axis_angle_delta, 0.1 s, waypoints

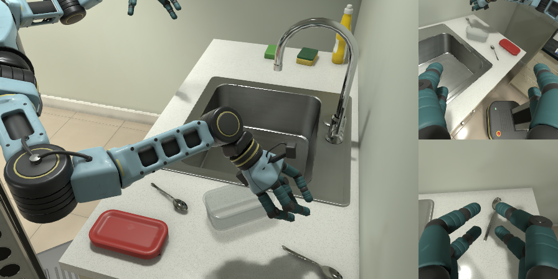R 503 -629 1062, 49 -55 -68, -75 -66 0, 18, tips 19 -17 131, 19 17 131, -19 17 131, -19 -18 131. L 497 53 1236, -18 -87 -46, -97 8 24, 112, tips 19 66 131, 19 -66 131, -19 -66 131, -19 66 131. Camera 118 -992 1626, 37 69 -62, 88 -47 -1

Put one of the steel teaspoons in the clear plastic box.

right position: 1.0 -2.8 -3.5; rotation: 0.09 0.08 -0.99 7.6; gripper: 1.7; thumb: 0.0 0.0 0.0; index: 0.0 0.0 0.0; middle: 0.0 0.0 0.0; ring: 0.0 0.0 0.0
left position: 0.0 0.1 0.0; rotation: -0.80 -0.11 -0.60 0.1
